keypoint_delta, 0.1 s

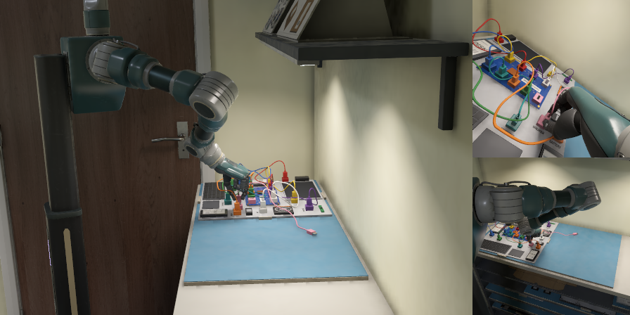R -10 530 1735, 4 99 12, 100 -5 8, 1, tips 16 37 124, 16 61 126, 6 45 63, -10 43 56, -22 42 51. Camera 593, -1 23 97, 100 3 0

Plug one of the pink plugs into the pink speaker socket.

R499505496506499504497499503t503533483i506466483m500500500r500500500l500500500
